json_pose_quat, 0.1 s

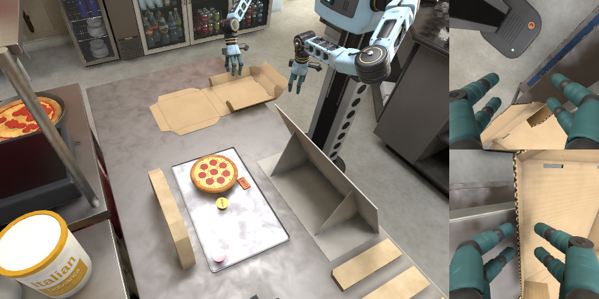R 449 -232 36, 11 47 -88, 1 88 47, 24, tips 19 -20 131, 19 20 131, -19 22 131, -19 -21 131. L 276 45 85, -13 -10 -99, 76 63 -16, 65, tips 19 41 131, 19 -40 131, -19 -40 131, -19 40 132. Base. Camera 1046 867 811, -30 -61 -73, -90 44 0
{"right": {"position": [0.449, -0.232, 0.036], "rotation": [0.051, 0.015, 0.969, 0.242], "gripper": 0.024, "thumb": [0.019, -0.020, 0.131], "index": [0.019, 0.020, 0.131], "middle": [-0.019, 0.022, 0.131], "ring": [-0.019, -0.021, 0.131]}, "left": {"position": [0.276, 0.045, 0.085], "rotation": [0.035, -0.426, -0.901, 0.072], "gripper": 0.065, "thumb": [0.019, 0.041, 0.131], "index": [0.019, -0.040, 0.131], "middle": [-0.019, -0.040, 0.131], "ring": [-0.019, 0.040, 0.132]}, "base": [0.000, 0.000, 0.000]}

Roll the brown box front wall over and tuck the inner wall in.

{"right": {"position": [0.454, -0.236, 0.036], "rotation": [0.050, 0.011, 0.969, 0.243], "gripper": 0.016, "thumb": [0.019, -0.015, 0.131], "index": [0.019, 0.016, 0.131], "middle": [-0.019, 0.018, 0.131], "ring": [-0.019, -0.016, 0.131]}, "left": {"position": [0.280, 0.040, 0.075], "rotation": [0.035, -0.422, -0.903, 0.072], "gripper": 0.087, "thumb": [0.019, 0.052, 0.131], "index": [0.019, -0.052, 0.131], "middle": [-0.019, -0.052, 0.131], "ring": [-0.019, 0.052, 0.131]}}
